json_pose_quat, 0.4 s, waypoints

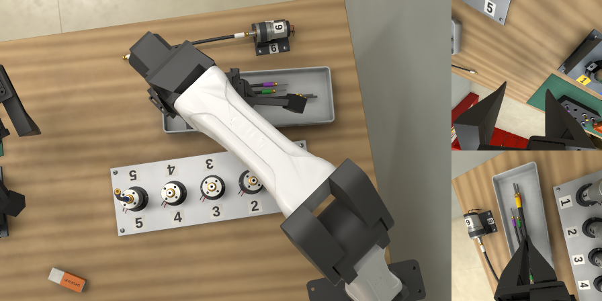R 414 -170 887, 9 -31 -95, -98 14 -14, 5. L 411 204 949, 19 -6 -98, -22 97 -10, 75. Camera 266 -93 1642, 10 -2 -99, -20 -98 0
{"right": {"position": [0.414, -0.170, 0.887], "rotation": [0.068, 0.639, -0.751, 0.149], "gripper": 0.005}, "left": {"position": [0.411, 0.204, 0.949], "rotation": [0.091, -0.113, 0.988, -0.042], "gripper": 0.075}}

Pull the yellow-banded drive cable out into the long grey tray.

{"right": {"position": [0.415, -0.171, 0.856], "rotation": [0.069, 0.637, -0.753, 0.149], "gripper": 0.002}, "left": {"position": [0.411, 0.203, 0.948]}}
